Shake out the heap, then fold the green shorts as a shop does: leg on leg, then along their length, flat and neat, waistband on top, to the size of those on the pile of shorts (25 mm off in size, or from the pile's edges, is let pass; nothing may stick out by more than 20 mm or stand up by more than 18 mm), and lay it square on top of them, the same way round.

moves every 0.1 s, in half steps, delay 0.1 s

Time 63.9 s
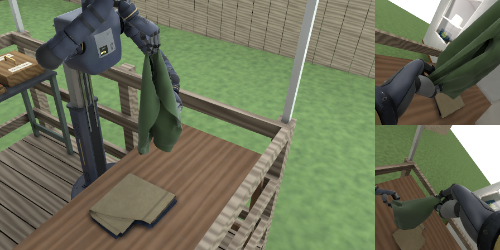C536 R467634553500600500599500488000t519553619i523564627m504548622r488549622l473551609e382630529 L477726584444537426420500560013t515465624i521439625m504437625r487442622l472440609e465723711

Lt500501500
hold
hold
hold
hold
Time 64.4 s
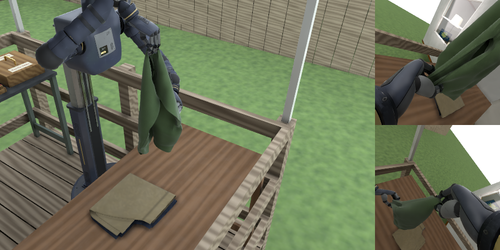C536 R467634553500600500599500488000t519553619i523564627m504548622r488549622l473551609e382630529 L477726584444537426420500560014t515466624i521438625m504437625r487442622l472440609e465723711

hold
L498494499
L498492499
L498490499
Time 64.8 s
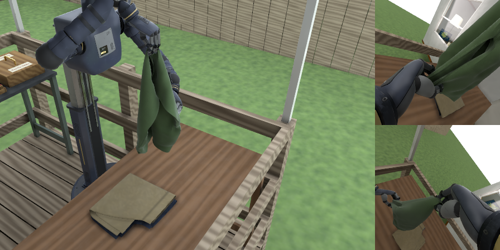C536 R467634554500600500599500488000t519553619i523564627m504548622r488549622l473551609e382630529 L477726584444537426420500560014t515466624i521438625m504437625r487442622l472440609e465723711

L496490498
L498492499
hold
hold
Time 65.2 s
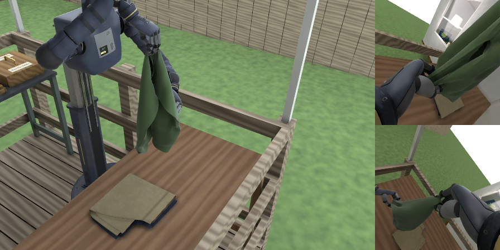C536 R467634553500600500599500488000t519553619i523564627m504548622r488549622l473551609e382630529 L477725583444538426420500560014t515466624i521438625m504437625r487442622l472440609e465723711

Lt500501500
Lt500501501m500500501r500499500l500499500
Li500501501m500502501r500497500l500497500
Lt501492498i500504499m500501500r500500499l501500500
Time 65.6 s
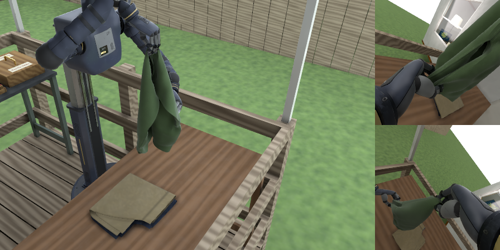C536 R467634554500600500599500488000t519553619i523564627m504548622r488549622l473551609e382630529 L477725584444537426420500560015t515467624i521438625m504437625r487442622l472439609e465723711

Lt502480493i500511497m500505498r500502500l500502500
Lt502480493i500511496m500505498r500504500l500504500
hold
Lt502482492i499511496m500505498
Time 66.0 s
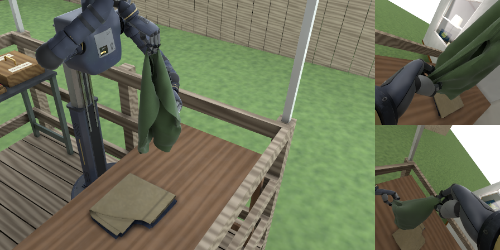C536 R467634553500600500599500488000t519553619i523564627m504548622r488549622l473551609e382630529 L477725584444537426420500560002t516458622i521442624m504441624r487443622l472441609e465723711

Lt503477489i499514495m500506498
Lt504468481i499519491m500509496r500501500l500501500
Lt505467481i499521491m501509496
Lt505467480i498522490m501510496r500502500l500502500
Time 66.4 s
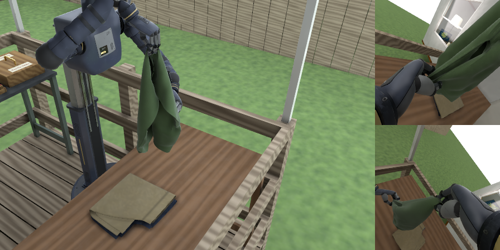C536 R467634553500600500599500488000t519553619i523564627m504548622r488549622l473551609e382630529 L477725584444537426420500560000t517457622i523442625m504442624r487444622l472442609e465723711

hold
Lt504467479i498523489r500502500l500502500
Lm500510495
Lt504466479i498524489
hold
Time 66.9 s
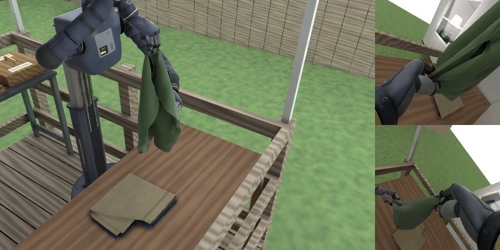C536 R467634553500600500599500488000t519553619i523564627m504548622r488549622l473551609e382630529 L477725584444537426420500560000t516456622i521441625m504443624r487447622l472445609e465723711

hold
Lm501511495r500501500
hold
R499498502 L502496505503500499500
R499500502500502500500 L507494513505500496500
R500502500 L513492523505500494500
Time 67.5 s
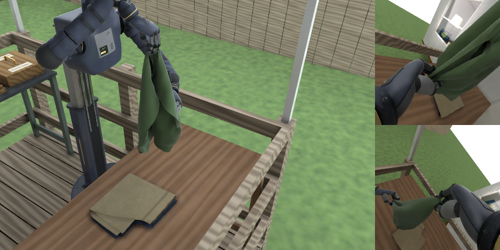C536 R467634554500600500599500488000t519553619i523564627m504548622r488549622l473551609e382630529 L477724584445539426420500560000t517456622i522441625m505443624r487447622l472445609e466723711

R500502500500502500500 L515492528507500495500
R500506500500504500500 L518492530509498496500
R500510500 L519492533510498494500l500501500
R500512500500504500500 L522490536511500492500
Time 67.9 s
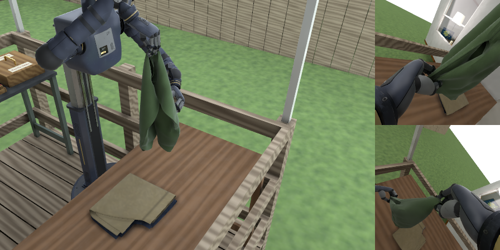C536 R467636553500600499599500486000t519553619i523564627m504548622r488549622l473551609e381631529 L481724590447545428419500559000t517456622i522441625m505443624r487447622l472445609e468720716

R500514500500504500500 L524490540514500491500
R502518501501504498500 L527490543514500490500
R502522501501506498500 L528488546514500490500
R500524500500506500500 L530486547514500490500e523466534
